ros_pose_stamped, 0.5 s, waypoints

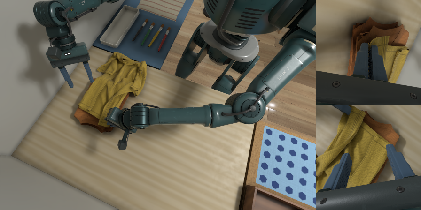R 597 -246 192, 29 39 -88, 89 -44 10, 58. L 625 -102 65, 34 -55 -77, 26 -73 63, 3. Base. Camera 631 146 684, -29 -25 -93, -68 74 1
right_pose: {position: {x: 0.5968, y: -0.2458, z: 0.1923}, orientation: {x: -0.815, y: -0.523, z: -0.233, w: 0.087}}
right_gripper: {position: 0.0577}
left_pose: {position: {x: 0.6245, y: -0.1021, z: 0.0647}, orientation: {x: 0.922, y: 0.181, z: 0.120, w: 0.320}}
left_gripper: {position: 0.0032}
base: {forward: 0.0000, left: 0.0000, turn_left: 0.000}

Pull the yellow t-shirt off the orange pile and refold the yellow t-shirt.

right_pose: {position: {x: 0.6216, y: -0.2575, z: 0.1541}, orientation: {x: -0.900, y: -0.362, z: -0.231, w: 0.082}}
right_gripper: {position: 0.0468}
left_pose: {position: {x: 0.6244, y: -0.1021, z: 0.0648}, orientation: {x: 0.922, y: 0.182, z: 0.120, w: 0.320}}
left_gripper: {position: 0.0000}
base: {forward: -0.0001, left: -0.0001, turn_left: 0.000}
